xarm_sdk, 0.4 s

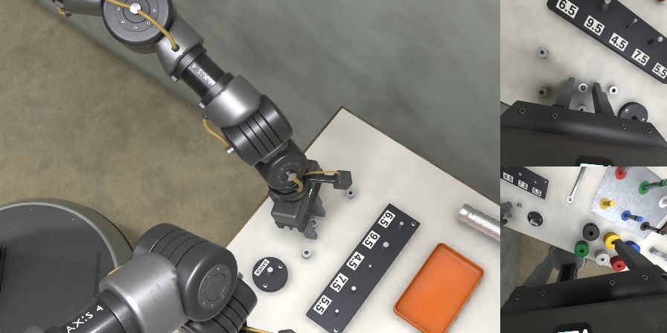R 527 -352 257, 0 0 -100, 0 -100 0, 110. L 671 -67 15, 32 -12 -94, -35 -94 0, 34. Camera 578 -591 1262, -1 45 -89, 100 -1 -2
right.set_servo_cartesian([526.6, -351.8, 256.9, -180.0, 0.0, 0.0])
right.set_gripper_position(850)
left.set_servo_cartesian([670.9, -66.5, 15.3, -179.9, -19.9, -20.8])
left.set_gripper_position(263)

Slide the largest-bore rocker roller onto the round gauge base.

right.set_servo_cartesian([526.4, -351.9, 256.9, -180.0, 0.0, 0.0])
left.set_servo_cartesian([670.9, -66.9, 16.1, -179.9, -19.8, -20.8])
left.set_gripper_position(0)
